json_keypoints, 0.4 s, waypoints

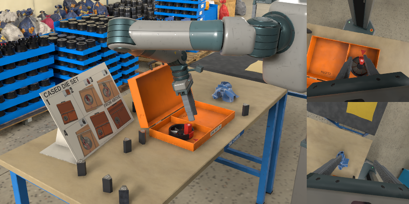R 469 -498 1160, 0 0 -100, -94 -35 0, 128. L 380 178 905, -25 -15 -96, -50 87 -1, 46. Base. Camera -527 1278 1589, 66 -63 -40, -69 -72 0
{"right": {"points": [468.3, -497.9, 1280.0, 537.9, -472.7, 1160.0, 399.1, -523.9, 1159.9]}, "left": {"points": [410.0, 196.2, 1020.0, 363.2, 206.2, 905.1, 396.1, 149.5, 905.5]}, "base": [0.0, 0.0, 0.000]}

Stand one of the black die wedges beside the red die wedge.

{"right": {"points": [469.5, -500.2, 1278.6, 539.1, -474.7, 1158.7, 400.3, -526.0, 1158.5]}, "left": {"points": [389.2, 54.6, 1037.5, 358.4, 81.3, 919.4, 380.4, 15.3, 919.2]}}
